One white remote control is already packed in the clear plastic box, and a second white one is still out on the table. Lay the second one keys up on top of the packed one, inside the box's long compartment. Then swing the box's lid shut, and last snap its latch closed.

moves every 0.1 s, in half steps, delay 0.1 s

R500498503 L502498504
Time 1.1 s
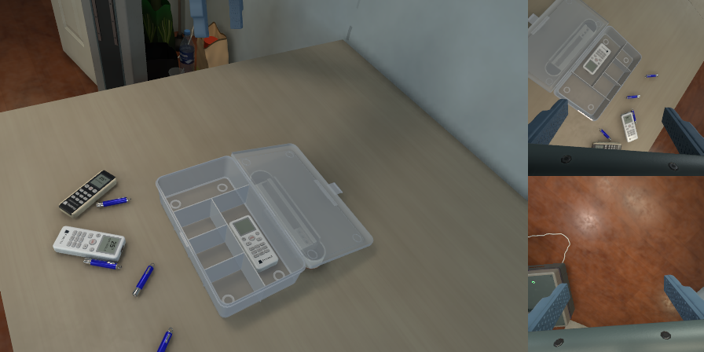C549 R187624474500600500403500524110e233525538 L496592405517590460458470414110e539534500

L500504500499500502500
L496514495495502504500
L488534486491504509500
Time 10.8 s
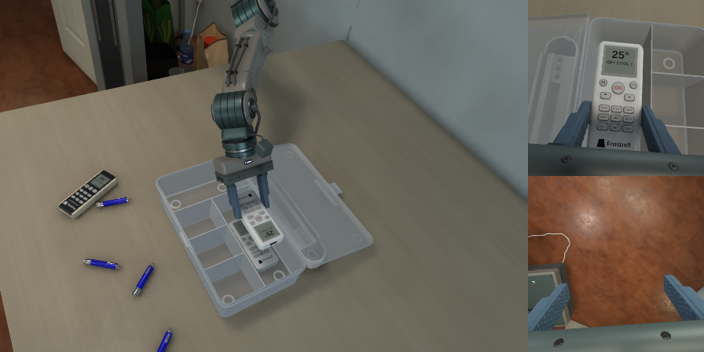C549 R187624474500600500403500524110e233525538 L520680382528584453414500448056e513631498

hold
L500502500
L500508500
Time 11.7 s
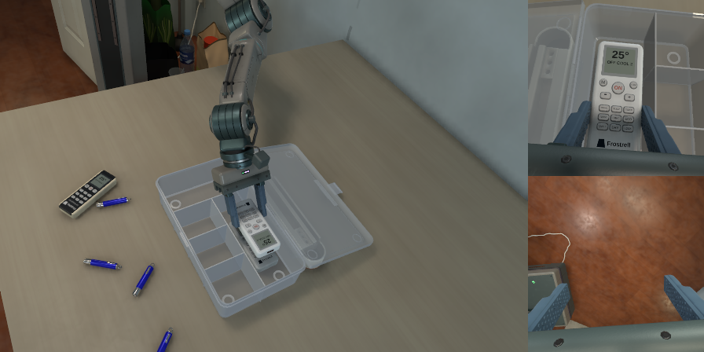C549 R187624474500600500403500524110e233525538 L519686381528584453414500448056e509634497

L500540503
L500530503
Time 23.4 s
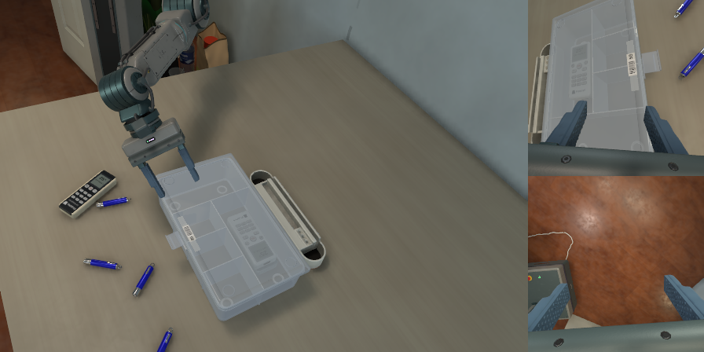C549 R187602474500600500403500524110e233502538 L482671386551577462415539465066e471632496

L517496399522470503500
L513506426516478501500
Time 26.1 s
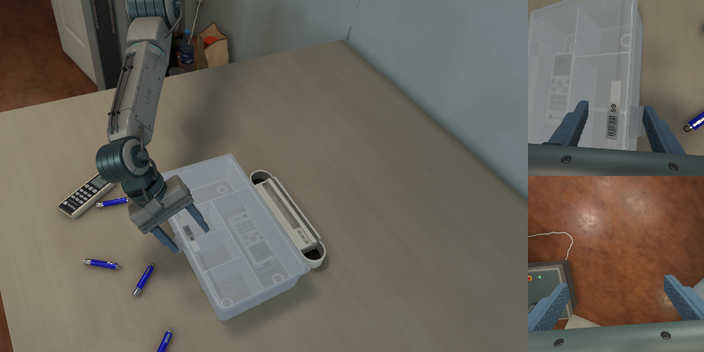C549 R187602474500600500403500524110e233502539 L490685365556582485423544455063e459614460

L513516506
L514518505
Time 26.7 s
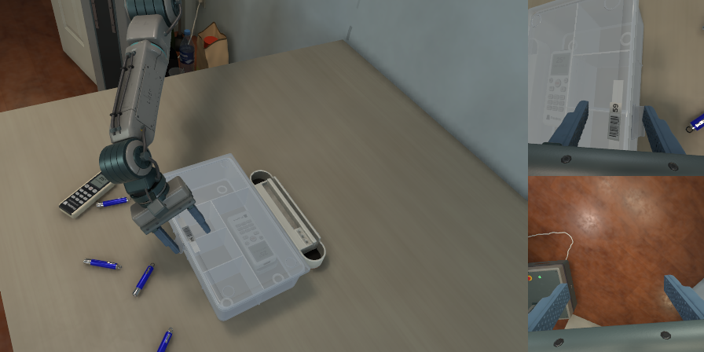C549 R186602475500600500403500524110e233502539 L491686366555582484422544455063e459612459

hold
hold
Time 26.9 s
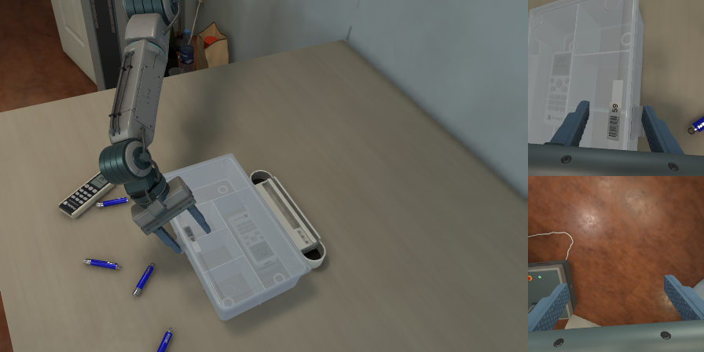C549 R186602475500600500403501524110e233502538 L491686366557581485423545454060e458611458

hold
hold
L514528508502500501505
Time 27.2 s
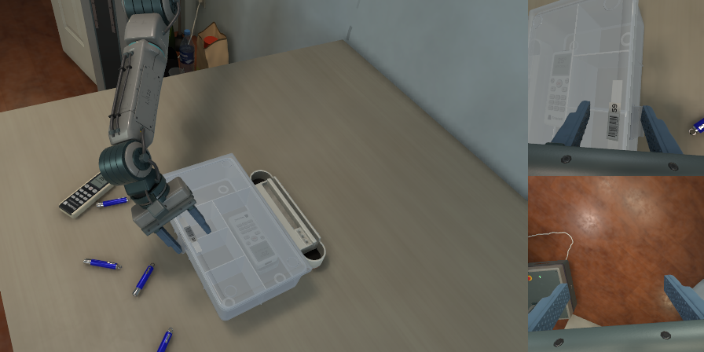C549 R186602475500600500403500524110e234502538 L491686365557581485423545454059e458611458

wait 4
L515530506
L517532507
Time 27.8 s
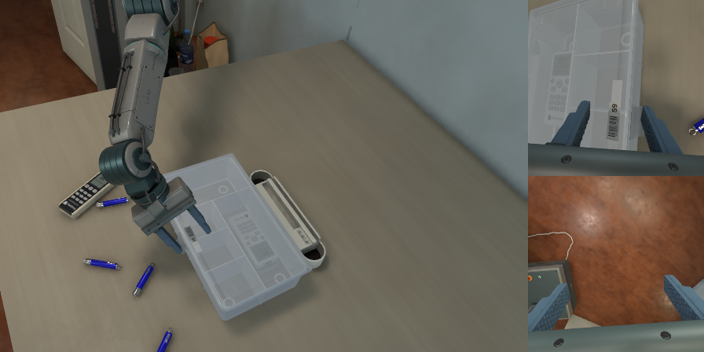C549 R186602475500600500403500524110e234502538 L491686365557581485423545454059e459611458

L517534507503500502490
hold
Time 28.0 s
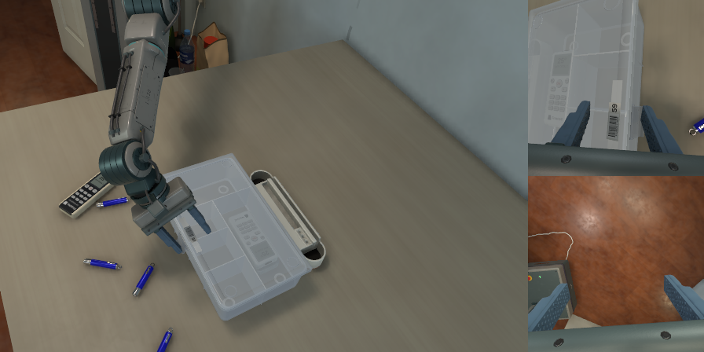C549 R186602475500600500403500524110e234502538 L491686365557581485423545454059e458611458

L517536507
hold
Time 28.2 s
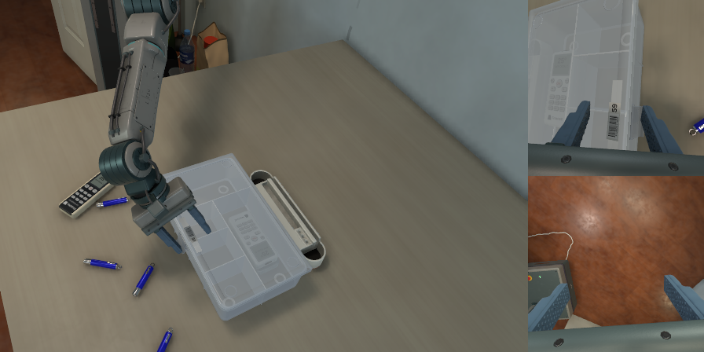C549 R186602475500600500403501524110e234502538 L491686365557581485423545454059e458611457

hold
hold
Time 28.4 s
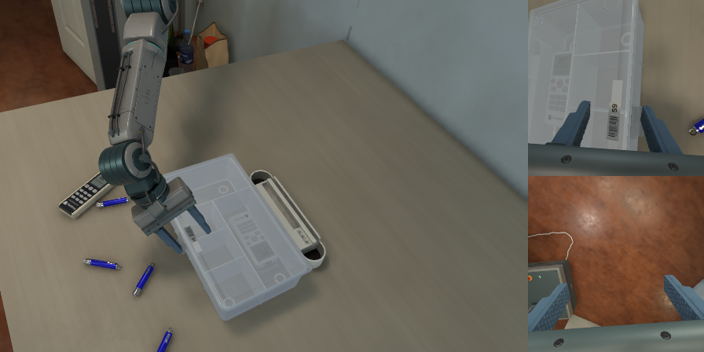C549 R186602475500600500403501524110e234502538 L491686365557581486424546455058e458610457

hold
hold
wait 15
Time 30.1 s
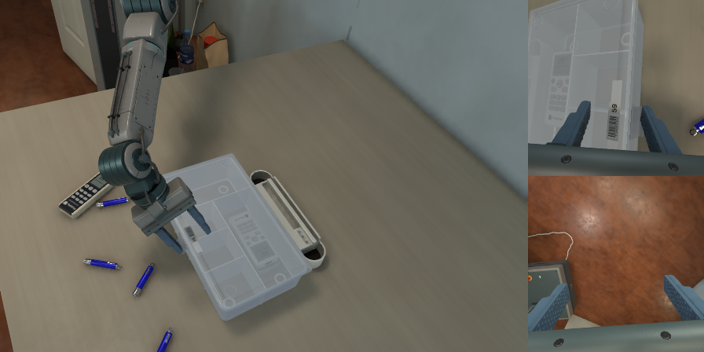C549 R186602475500600500403501524110e234502538 L492686365557581486424546455058e458610457

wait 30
L513530506500500503510
L511522505500500503506
L505510503
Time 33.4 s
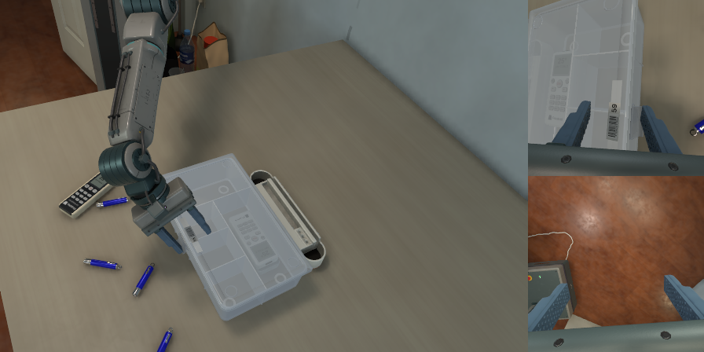C549 R186602475500600500403501524110e234502538 L492686365557581486424546455058e458610457

L500496500499500504500
L497490500
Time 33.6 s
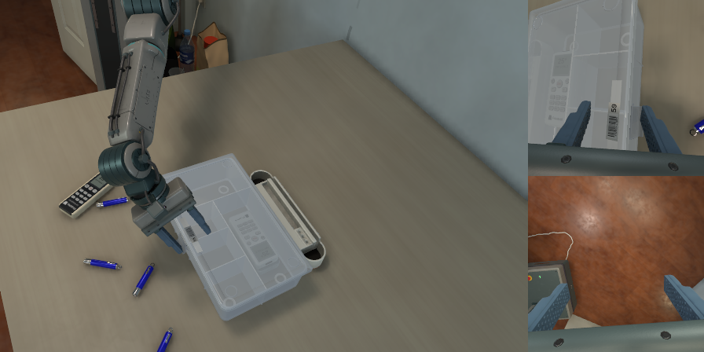C549 R186602475500600500403500524110e234502538 L491686365557581486424546455057e458611458

L492488497
R503496502 L494486498
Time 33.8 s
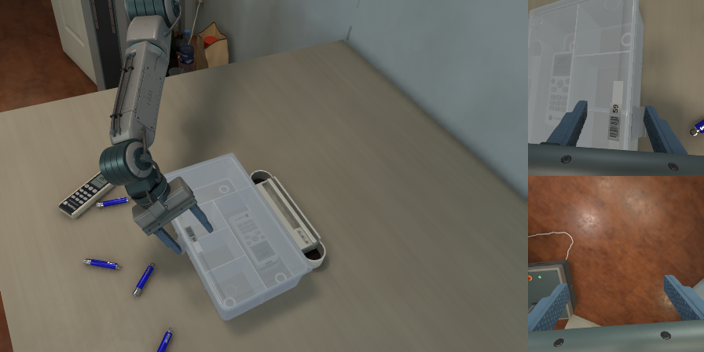C549 R187602474500600500403500524110e234502538 L492686365556582486423545455063e459613459

hold
hold
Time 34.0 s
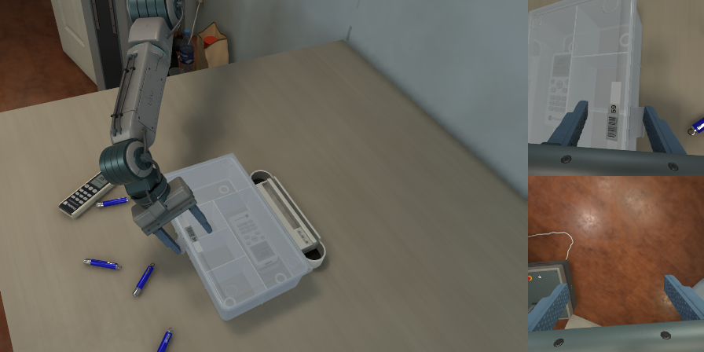C549 R187602474500600500403500524110e233503539 L491685365556582486423545455064e459613460

R502498504
L500498503
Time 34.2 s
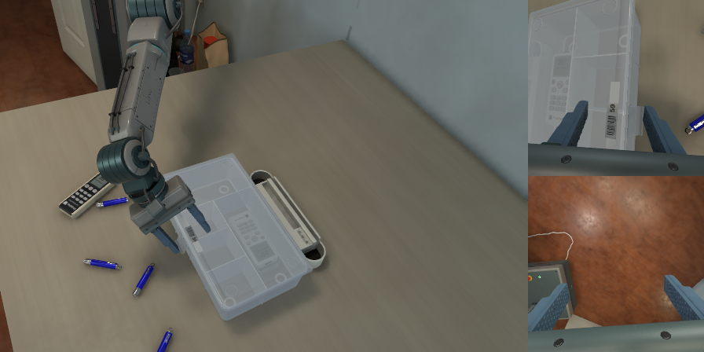C549 R187602474500600500403500524110e233502539 L490684365556582485423545455064e459613460

hold
R504496501
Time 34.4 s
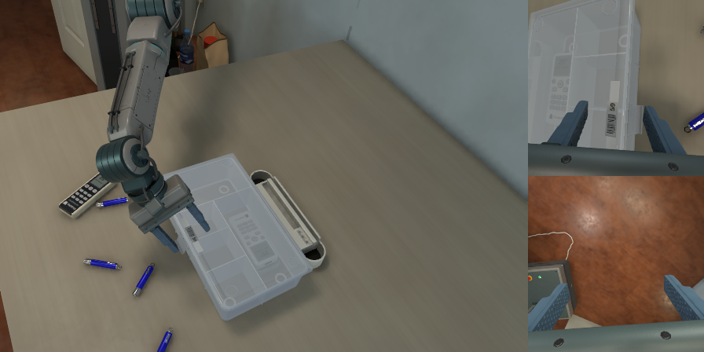C549 R186602474500600500403500524110e233502539 L490684365556582485423544455064e459613460

hold
hold
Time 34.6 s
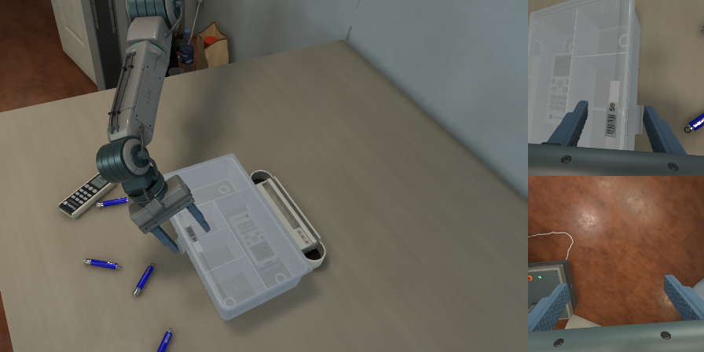C549 R187602474500600500403500524110e233502539 L490684365556582485423544455064e459613460

hold
hold
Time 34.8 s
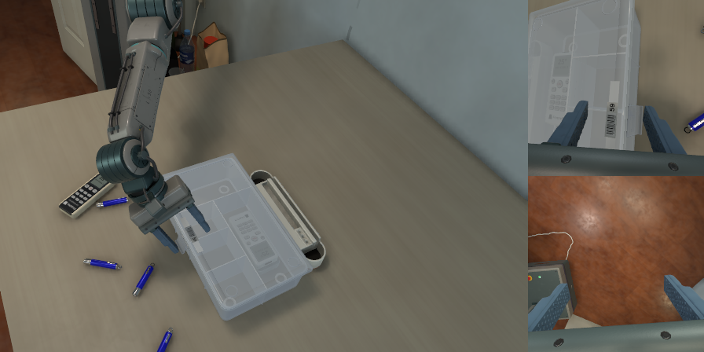C549 R187602474500600500403500524110e233502539 L490684365556582485423544455064e459613460

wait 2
L507504505
L510508507
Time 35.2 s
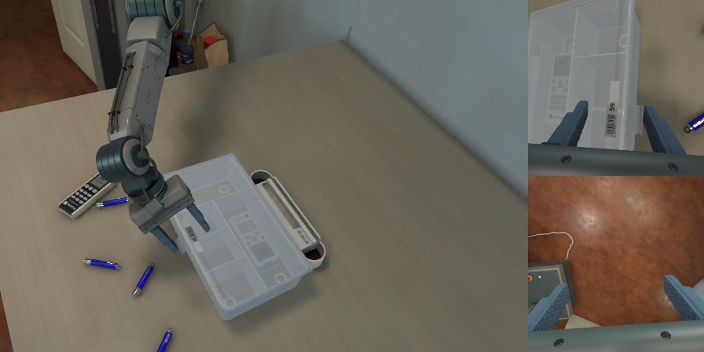C549 R187602474500600500403500524110e233502539 L490684365556582485423544455064e459613460

L511510508
L513510506
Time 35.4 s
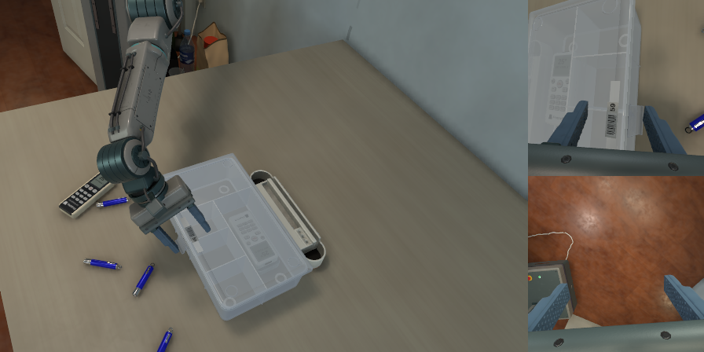C549 R187602474500600500403500524110e233502539 L491685365556582485423544455064e459613460

L513516506
L515520506500500500482
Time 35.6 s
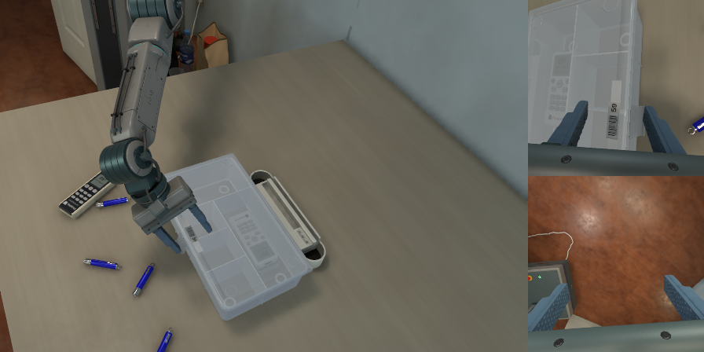C549 R187602474500600500403500524110e233502539 L492686365556582485423544455064e459613460

L517528507503498500500
L520532507504498498500
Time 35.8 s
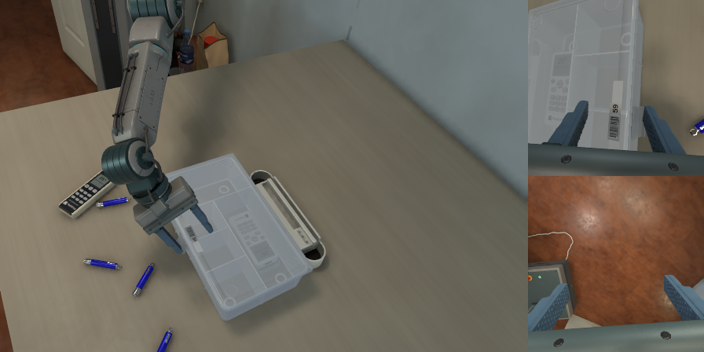C549 R186602474500600500403500524110e233502539 L492686366556582485423544455063e460613460

L520534507506498495500
L517536507507500493500
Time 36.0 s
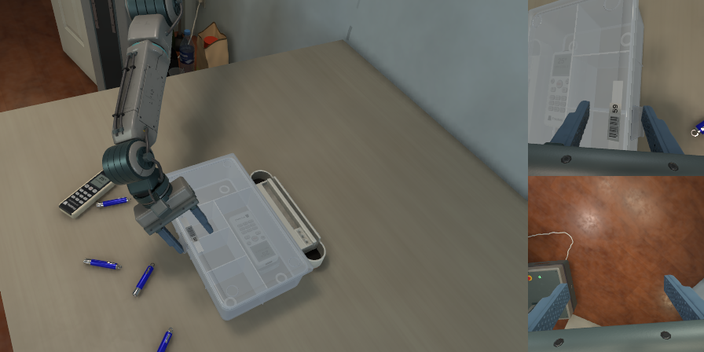C549 R186602475500600500403500524110e233502539 L492686366556582485423544454060e459611458

R512494494 L516538509507500493500
L518538510507500493500
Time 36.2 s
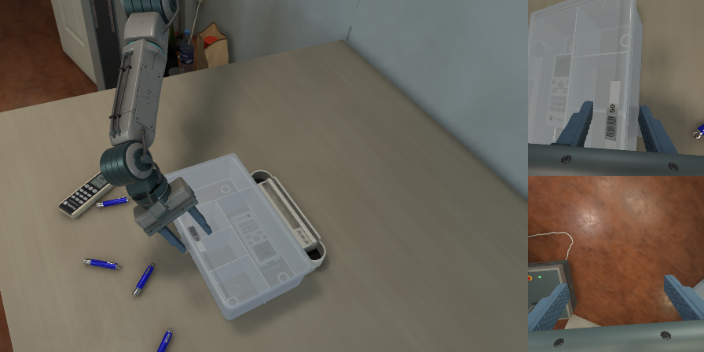C549 R186602475501600500403501524110e233502538 L493686365558580486424547455052e458610456

L518536510508500496500
hold
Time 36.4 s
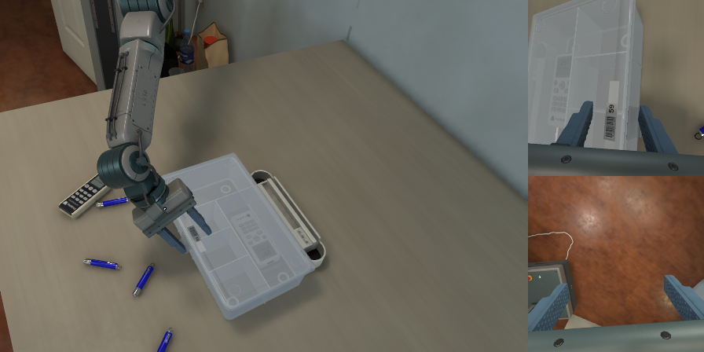C549 R186602475500600500403501524110e234502538 L493686365560579487426550455053e457608454

L519536511504500501504
hold
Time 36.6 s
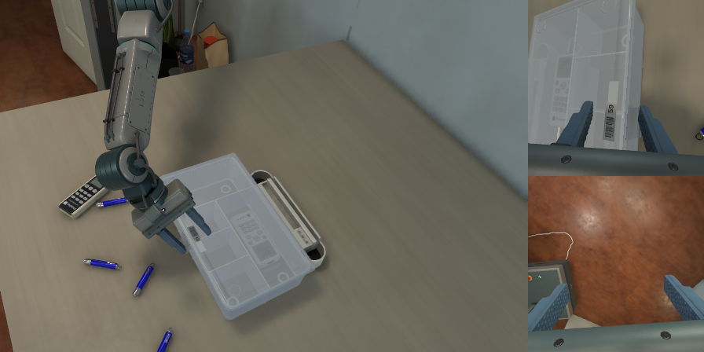C549 R186602475500600500403501524110e234502538 L493686365561578488426551456052e456607453

hold
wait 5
L519534511506500499490
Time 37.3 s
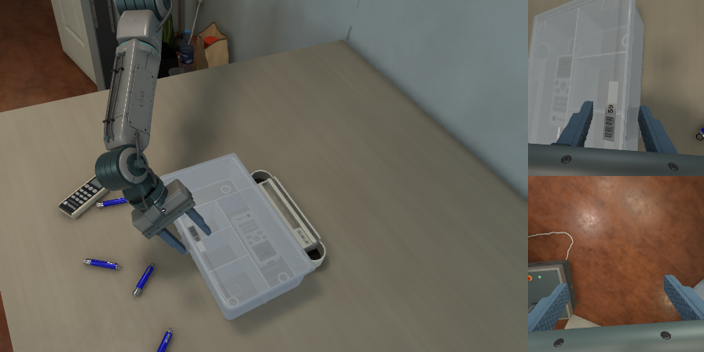C549 R186602475501600500403501524110e234502538 L493686365561578488426551456052e456607453

hold
L521532512505500496500
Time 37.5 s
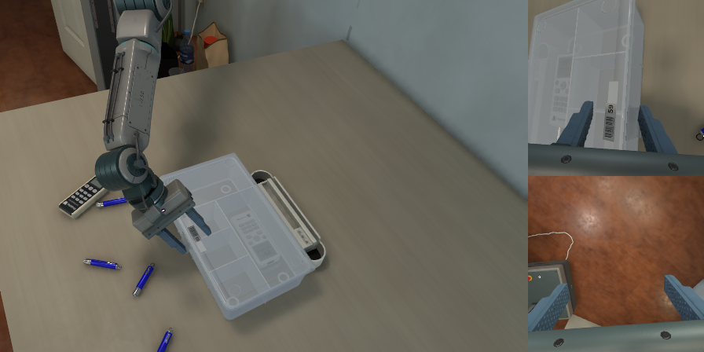C549 R186602475500600500403501524110e234502538 L493686365561578488426551456052e456606453

L521532512506500495500
hold
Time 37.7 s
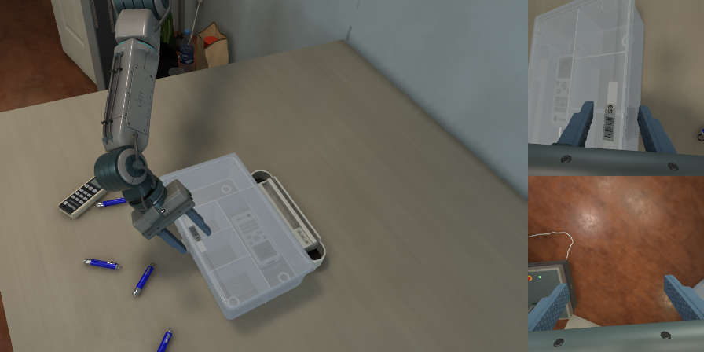C549 R186602475500600500403501524110e234502538 L494686365563577489428554456048e455605452

L512532511504500501492
R508494496
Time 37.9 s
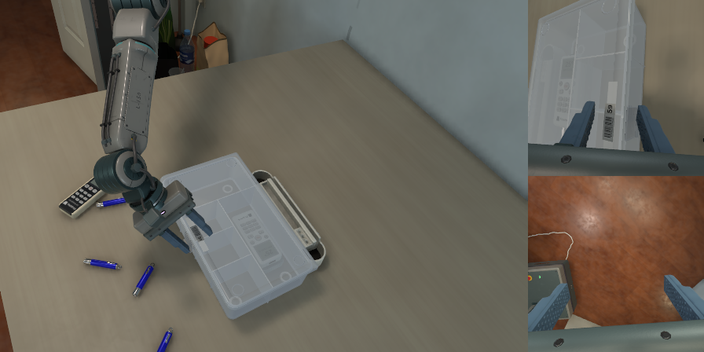C549 R186602475500600500403500524110e234502538 L494686365565576490429555457048e455604450

hold
R509494494
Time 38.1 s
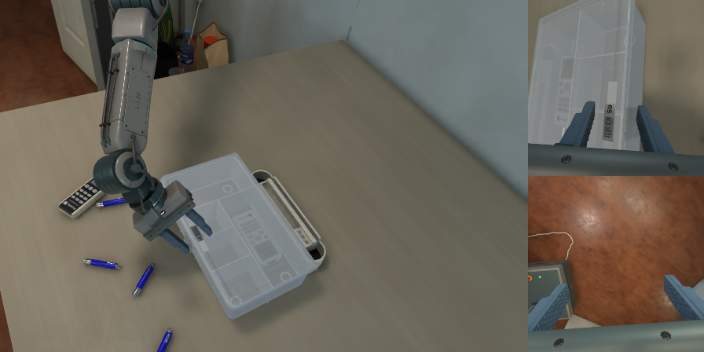C549 R186602475500600500403500524110e234502538 L494686365565576490429556457048e454603450

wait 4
L510526510500500507510
L507520507498500510516
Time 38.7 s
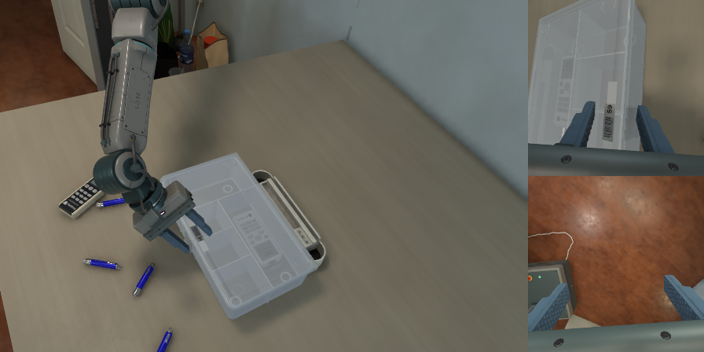C549 R186602475500600500403500524110e234502538 L494686365565576491429556457048e454603449

R508494496 L501506506494500515500
L493490503490502518520
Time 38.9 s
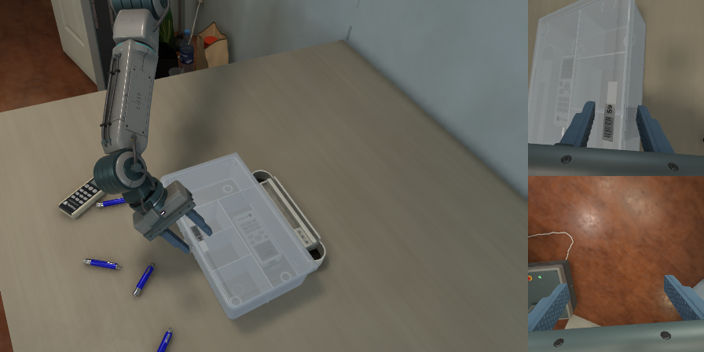C549 R186602475500600500403500524110e234502538 L494686365564576490428555457050e455605451

L478460499490502518500
L463436501490502515526
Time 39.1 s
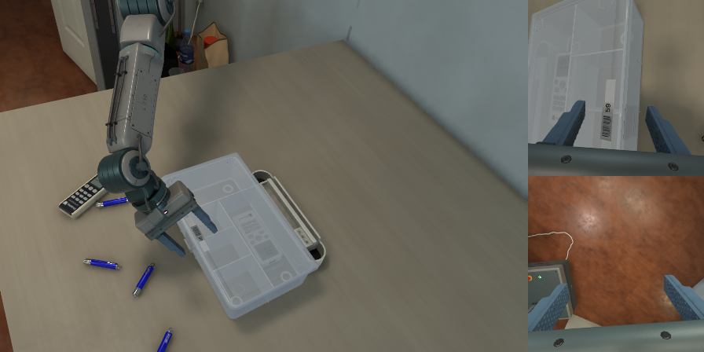C549 R187602474500600500403500524110e234502539 L494687366561579489426551456070e457609456

L447418507
R498500506 L436412511497500505519
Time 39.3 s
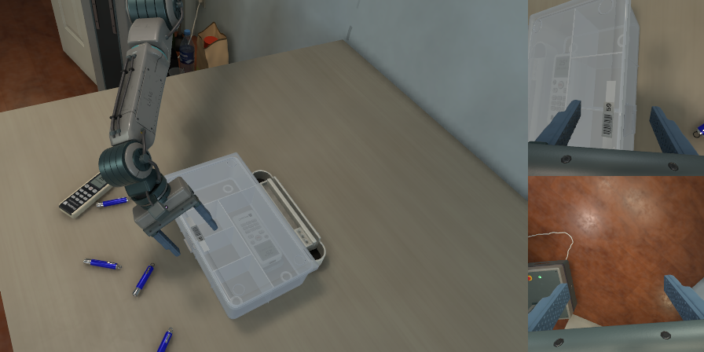C549 R187601473500600500403500524110e233502539 L492683365557581487424546455091e459614460

R500500503 L434412515
L438418515
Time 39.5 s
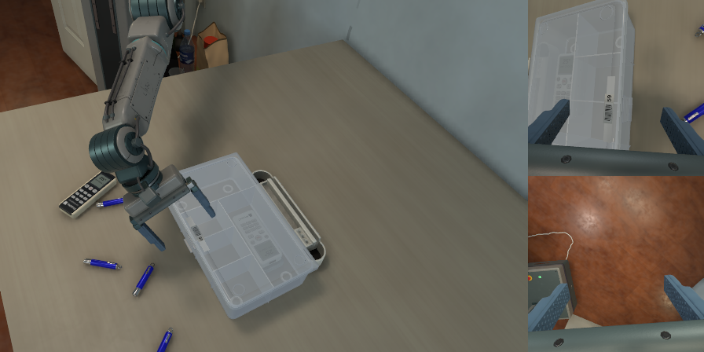C549 R187602474500600500403500524110e233503539 L487676366556582485423544455110e459616463

L449434513
L463450511
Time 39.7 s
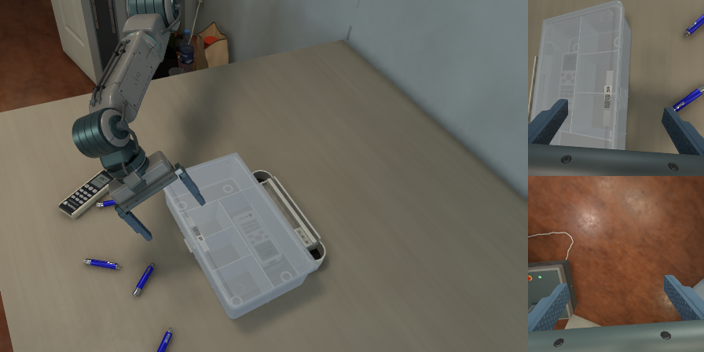C549 R186602474500600500403500524110e233502539 L481670367556582485423544454110e458618465

R505496503 L480470511
hold
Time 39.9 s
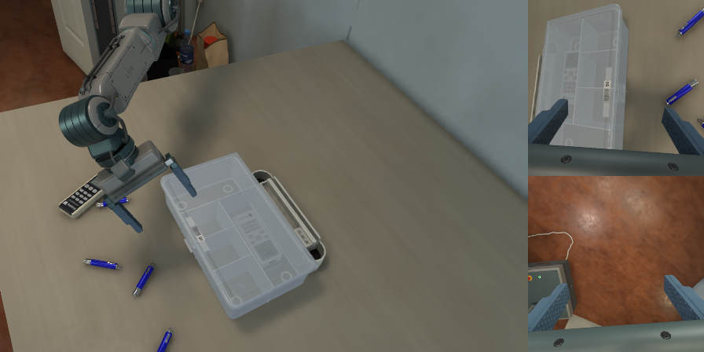C549 R187602474500600500403500524110e233502539 L478665368555582485423544454110e456619466

hold
hold
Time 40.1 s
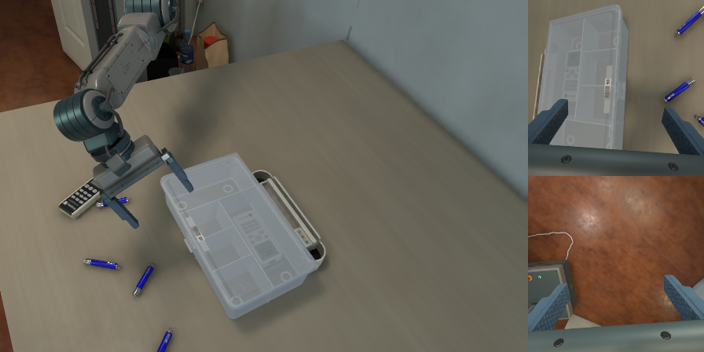C549 R187602474500600500403500524110e233502539 L476663368555582485423544454110e456619467

hold
hold
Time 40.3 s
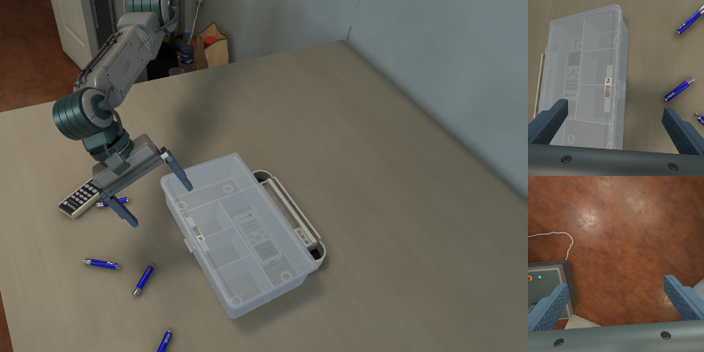C549 R187602474500600500403500524110e233502539 L476663368555582485423544454110e456619467

hold
L502498501
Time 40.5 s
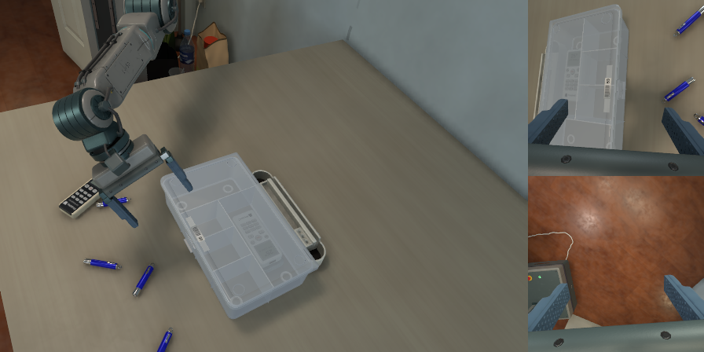C549 R187602474500600500403500524110e233502539 L476663368556582485423544454110e456619467

hold
hold
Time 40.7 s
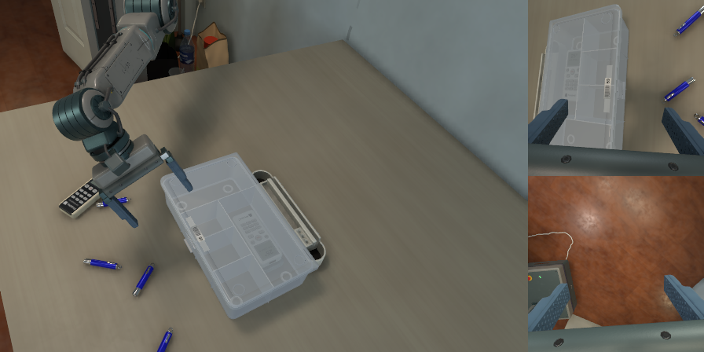C549 R187602474500600500403500524110e233502539 L476663368555582485423544454110e456619467

R503496502
hold
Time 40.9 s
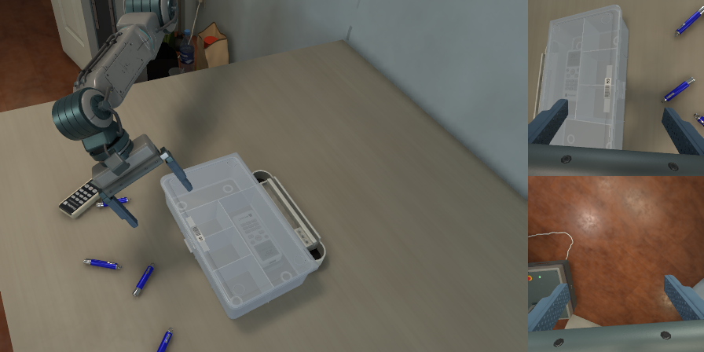C549 R187602474500600500403500524110e233502539 L476663368556582485423544454110e456619466

hold
hold
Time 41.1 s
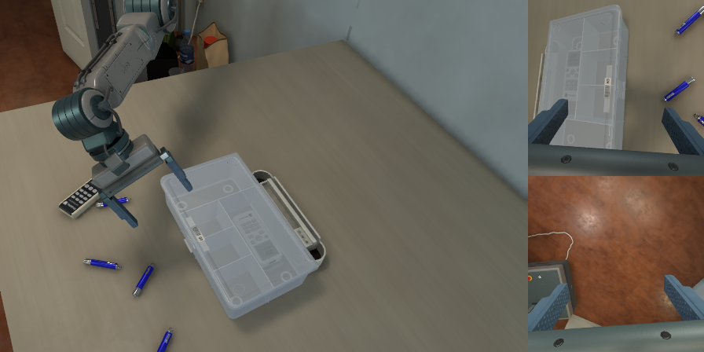C549 R187602474500600500403500524110e233502539 L476663368556582485423544454110e456619466

done
